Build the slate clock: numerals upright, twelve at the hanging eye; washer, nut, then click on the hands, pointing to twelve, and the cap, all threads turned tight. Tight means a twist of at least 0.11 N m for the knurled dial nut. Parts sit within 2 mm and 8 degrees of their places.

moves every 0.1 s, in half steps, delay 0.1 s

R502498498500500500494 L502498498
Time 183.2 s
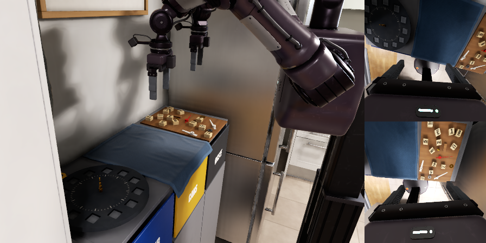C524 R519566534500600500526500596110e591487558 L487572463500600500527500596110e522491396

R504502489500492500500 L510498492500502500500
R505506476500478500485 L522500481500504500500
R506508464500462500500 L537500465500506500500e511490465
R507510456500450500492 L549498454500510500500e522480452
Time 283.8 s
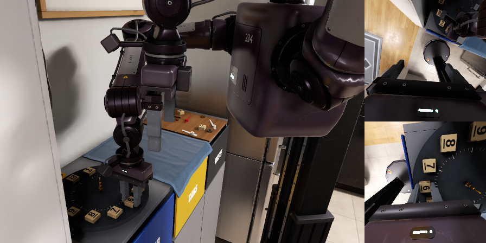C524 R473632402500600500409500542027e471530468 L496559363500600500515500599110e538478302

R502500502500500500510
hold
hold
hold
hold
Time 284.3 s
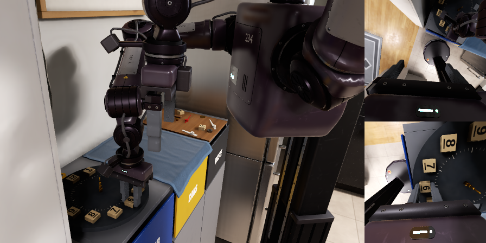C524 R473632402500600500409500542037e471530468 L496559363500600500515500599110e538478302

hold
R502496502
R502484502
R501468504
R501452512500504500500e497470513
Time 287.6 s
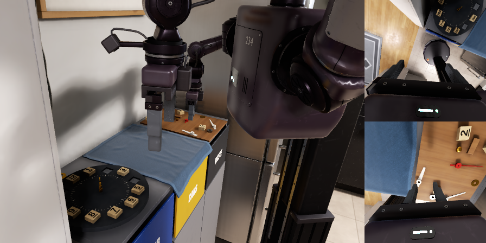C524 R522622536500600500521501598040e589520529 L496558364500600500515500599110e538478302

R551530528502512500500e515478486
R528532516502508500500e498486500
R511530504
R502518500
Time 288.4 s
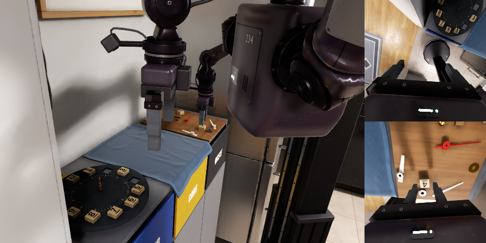C524 R531631541500600500529500596040e590518528 L496559364500600500515500599110e538478302

R502510498
R500522498
R502522500
R502516500
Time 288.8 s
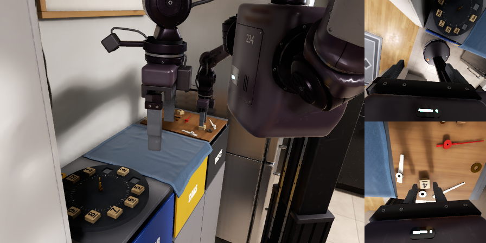C524 R531634541500600500529500596040e589519529 L496559364500600500515500599110e538478302

R503510497
R502506498
R502504498
R502502498500500500477
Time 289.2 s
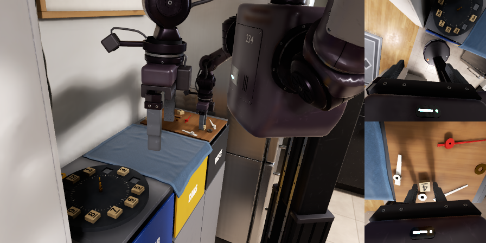C524 R531637541500600500529500596040e588520530 L496559364500600500515500599110e538478302

hold
hold
hold
hold
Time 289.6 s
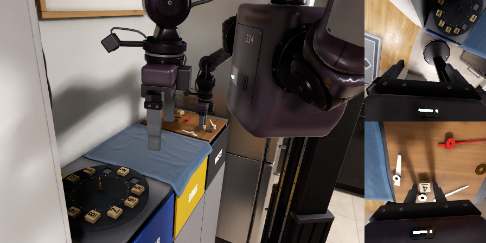C524 R531637541500600500529500596040e588520530 L496559364500600500515500599110e538478302

hold
hold
hold
R502496500
R502484500
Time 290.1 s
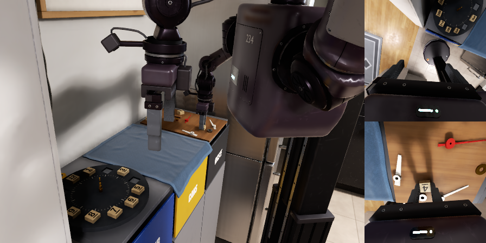C524 R531637541500600500529500596027e588520530 L496559364500600500515500599110e538478302

R502466498
R496450493500496500500
R483442487500486500500e505482495
R457448475500470500500e484494510
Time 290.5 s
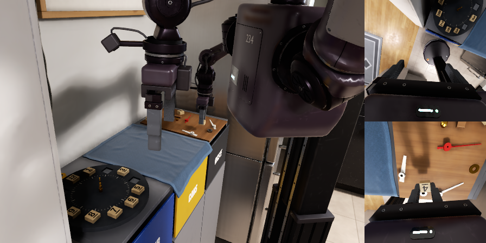C524 R529627540500600500524500597027e590516528 L496559364500600500515500599110e538478302

R430460462500454500500e457502528
R414476455500444500500e433508541
R410486452500440500500e415514543
R407492451500438500500e409516541
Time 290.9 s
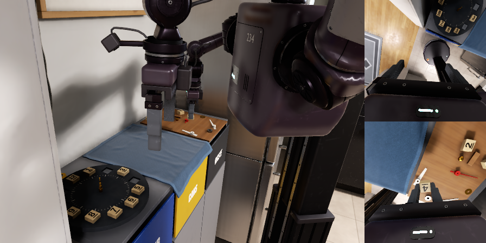C524 R511621531500600500484500599027e576517536 L495559364500600500515500599110e538478302

R409494451500438500500
R409492451500440500500
R411494448500440500500
R414494443500438502500
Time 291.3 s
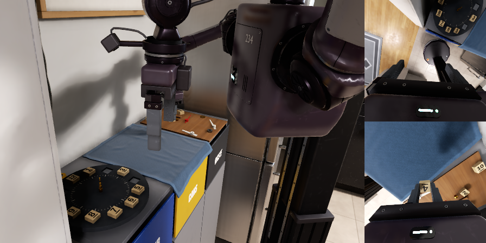C524 R490620520500600500440500580027e554521542 L496559364500600500515500599110e538478302

R418494436500438502500
R430494425500440500500
R442494415500440500500
R459492407500440502500
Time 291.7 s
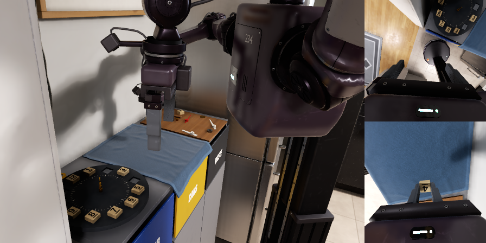C524 R475619507500600500413500548027e537525542 L496559364500600500515500599110e538478302

R476492399500440502500
R491494393500438500500e418512473
R501494395500438500500e418510465
R503494395500440500500e420508460
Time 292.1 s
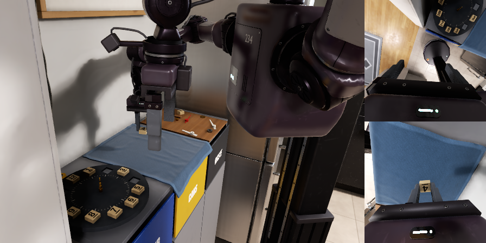C524 R470618481500600500400500496027e514529536 L496559364500600500515500599110e538478302

R505496394500440500500e415502451
R505494392498438500500e413488441
R503494393498440500500e410472428
R505494392500440500500e412460415 Le498500500
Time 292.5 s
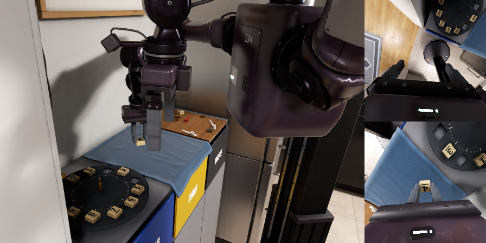C524 R470617457500600500413500451027e495526523 L496559364500600500515500599110e538478302

R505496394500440500500e420466407
R504504399500442500500e432482406
R504512407498444500500
R505526429498456500500
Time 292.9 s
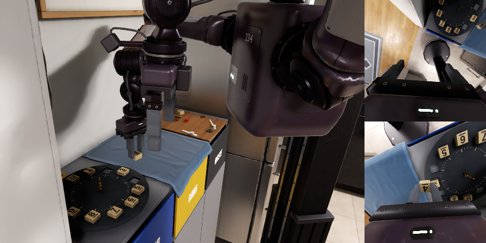C524 R470618435500600500444500417027e479521502 L496559363500600500515500599110e538477302

R504538454498470500500
R502538479498482500500
R501534496500492502500
R503520503
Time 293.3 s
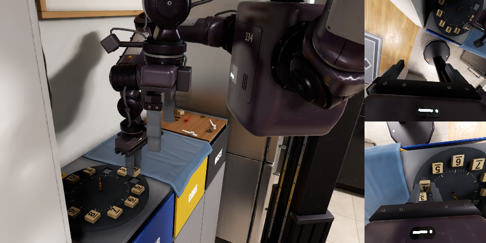C524 R471626428500600500457500410027e476526495 L496559363500600500515500599110e538477302

hold
hold
hold
R502506500
R502514500
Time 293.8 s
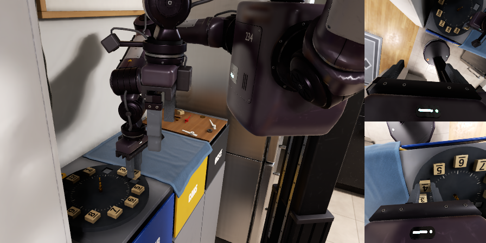C524 R471627428500600500457500410027e476527494 L496559363500600500515500599110e538477302

R504518501
R504516501
R502512502
R502510502
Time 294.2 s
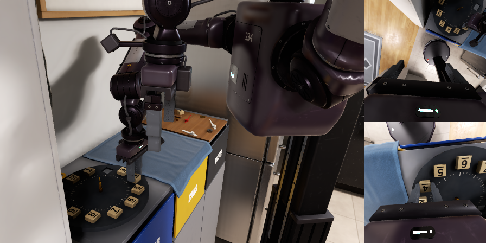C524 R471631428500600500457500410027e476529494 L496559363500600500515500599110e538477302

hold
hold
R502502500500500500510
hold
hold
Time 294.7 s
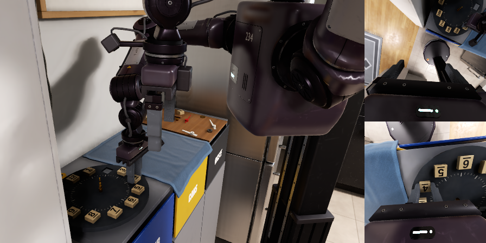C524 R471632428500600500457500410027e476529494 L496559364500600500515500599110e538477302

hold
R502496502
R502482502
R503464503
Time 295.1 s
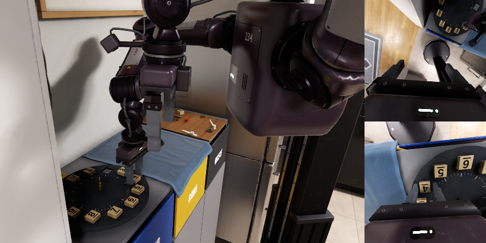C524 R471631428500600500457500410037e476529494 L496559363500600500515500599110e538477302

R501450512
R497442525500502500500
R490450557500506500500
R485466587500508500500
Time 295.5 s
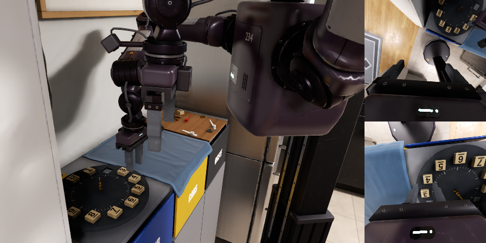C524 R470620435499600500455500411037e479523502 L496559363500600500515500599110e538477302

R483482608500510498500e557484590
R483494616500510498500e564488586 Le497500503
R483500618500510500500e568496577
R483502618500512502500
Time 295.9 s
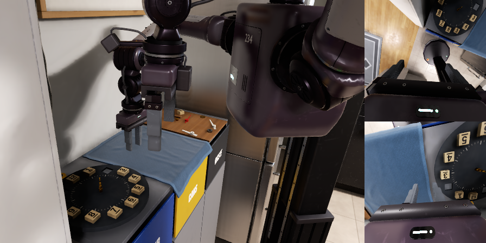C524 R465617460500600500449500414037e494520522 L496558364500600500515500599110e538477302

R490504619500512500500
R498504619502510500500
R509504617502510500500
R520502616500510500503
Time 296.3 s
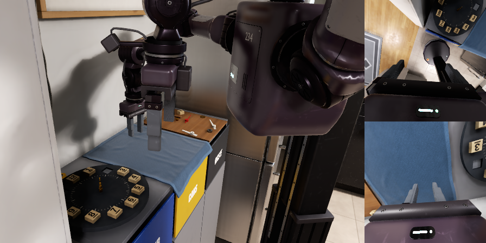C524 R464619487500600500442500419037e513522535 L496559364500600500515500599110e538477302

R529502614500510502500
R539502612502510502500
R547502608502512500500
R548502606502512500500
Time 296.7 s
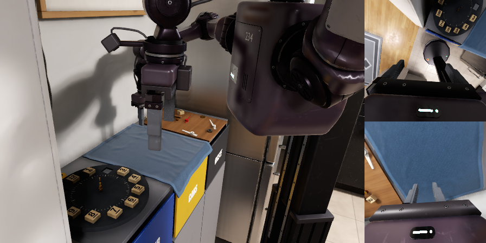C524 R472619512500600500435500424040e535525542 L496558364500600500515500599110e538477302

R548502606500510500500e581516505
R550502606500510500500e574510502
R552502605502510500500e563498498
R552502607502510500500e549488497
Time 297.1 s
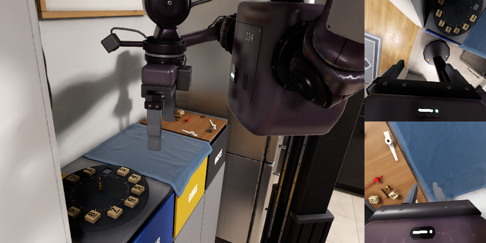C524 R483620537500600500429500429040e553527543 L496559364500600500515500599110e538477302

R551502608500512500500
R551502608500512500500
R550502606502510500500
R550504606502510500500e505484497
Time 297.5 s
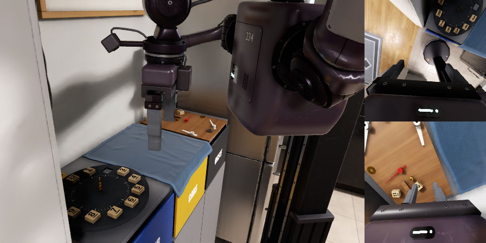C524 R494621561500600499424500436040e560525542 L496559364500600500515500599110e538477302

R547506602502510502500e496484499
R543510593502510502500e488492503
R537518576500508500500e476500503
R529526555500504500500e472504502
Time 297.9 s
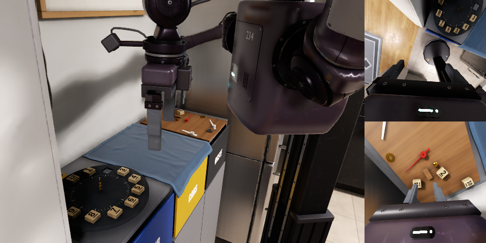C524 R504624582500600499419500441040e557523542 L496559364500600500515500599110e538477302

R515532530502502500500e475508506
R506530509
R502518500
R503504497
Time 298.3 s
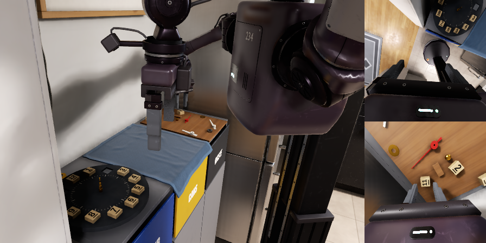C524 R506631586500600500419500442040e553524543 L495559364500600500515500599110e538477302

hold
hold
hold
hold
R501498496
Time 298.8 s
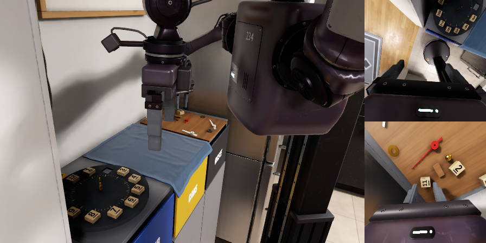C524 R506631586500600500419500442040e554524543 L496559364500600500515500599110e538477302

R501498494
hold
hold
hold
